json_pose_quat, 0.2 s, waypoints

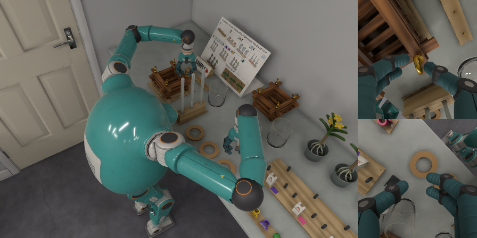R 305 -313 206, -1 -1 -100, -70 71 0, 25, tips 0 -22 146, 12 21 147, -12 20 146. L 436 260 141, -1 0 -100, 80 -59 -1, 26, tips 0 18 145, 12 -19 145, -12 -31 146. Base. Camera -232 -705 1178, 34 53 -78, 85 -53 1
{"right": {"position": [0.305, -0.313, 0.206], "rotation": [0.005, 0.379, -0.925, 0.003], "gripper": 0.025, "thumb": [0.000, -0.022, 0.146], "index": [0.012, 0.021, 0.147], "middle": [-0.012, 0.020, 0.146]}, "left": {"position": [0.436, 0.260, 0.141], "rotation": [0.001, -0.893, -0.451, 0.003], "gripper": 0.026, "thumb": [0.000, 0.018, 0.145], "index": [0.012, -0.019, 0.145], "middle": [-0.012, -0.031, 0.146]}, "base": [0.000, 0.000, 0.000]}

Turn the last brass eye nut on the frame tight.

{"right": {"thumb": [0.000, -0.021, 0.146], "middle": [-0.012, 0.021, 0.146]}, "left": {"gripper": 0.003, "thumb": [0.000, 0.000, 0.140], "index": [0.012, -0.004, 0.141], "middle": [-0.012, -0.030, 0.146]}}
